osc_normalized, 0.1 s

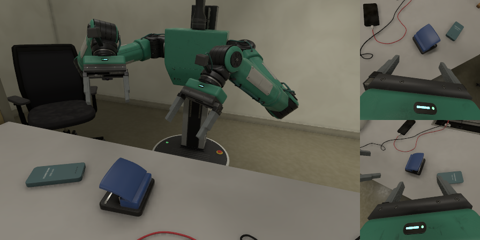R 769 -104 204, 56 35 -75, 53 -85 0, 90. L 771 116 163, 56 -36 -75, -54 -84 -1, 110. Camera 1229 218 408, -87 -22 -44, -27 96 5

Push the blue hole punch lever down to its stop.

[-0.004, -0.004, 0.003, -0.001, -0.005, 0.000, -1.00, -0.002, 0.000, 0.003, 0.000, 0.000, 0.000, -1.00]
